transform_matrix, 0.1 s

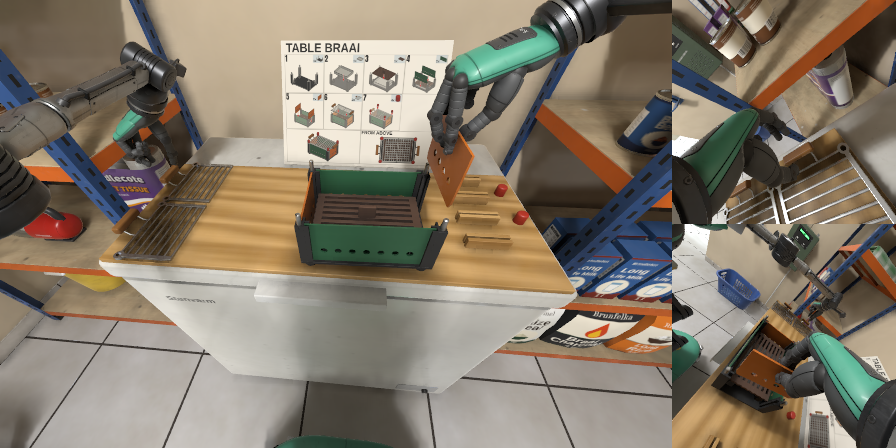R 505 -119 222, 0 14 -99, -6 99 14, 0, tips 15 40 123, 24 50 126, 6 51 125, -10 42 56, -22 42 51. L 657 483 76, -1 -4 -100, 0 -100 4, 48, tips 15 -15 124, 24 -78 125, 7 -78 125, -10 -40 66, -21 -39 59. Base. Head 5 36. Camera 164 8 400, 69 8 -72, 9 -100 -2
right matrix: -0.998 -0.056 -0.003 0.505 -0.056 0.988 0.144 -0.119 -0.005 0.144 -0.990 0.222; gripper: 0.000; thumb: 0.015 0.040 0.123; index: 0.024 0.050 0.126; middle: 0.006 0.051 0.125; ring: -0.010 0.042 0.056; little: -0.022 0.042 0.051
left matrix: 1.000 -0.001 -0.005 0.657 -0.001 -0.999 -0.038 0.483 -0.005 0.038 -0.999 0.076; gripper: 0.048; thumb: 0.015 -0.015 0.124; index: 0.024 -0.078 0.125; middle: 0.007 -0.078 0.125; ring: -0.010 -0.040 0.066; little: -0.021 -0.039 0.059
base: 0.000 0.000 0.000
head: 0.094 0.625

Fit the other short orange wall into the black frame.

right matrix: -0.999 -0.046 -0.010 0.504 -0.047 0.990 0.134 -0.120 0.004 0.135 -0.991 0.221; thumb: 0.025 0.091 0.081; index: 0.013 0.018 0.106; middle: 0.003 0.025 0.104; ring: -0.010 0.042 0.057; little: -0.021 0.041 0.052
left matrix: 1.000 -0.001 -0.005 0.656 -0.001 -0.999 -0.038 0.484 -0.005 0.038 -0.999 0.076; index: 0.024 -0.079 0.125
